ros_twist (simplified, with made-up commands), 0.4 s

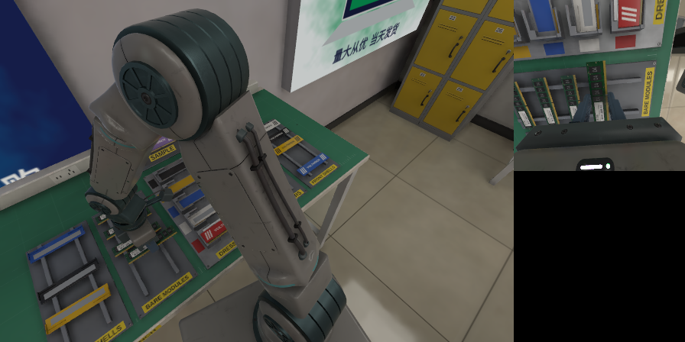R 376 235 57, 0 -1 -100, -97 -23 0, 30. Base. Camera -7 116 675, 59 -29 -76, -44 -90 0

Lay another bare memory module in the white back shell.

twist: {linear: {x: 0.059, y: -0.216, z: 0.008}, angular: {x: -0.02, y: -0.01, z: 0.00}}
gripper: {position: 0.021}
cmd_vel: {linear: {x: 0.000, y: 0.000}, angular: {z: 0.000}}
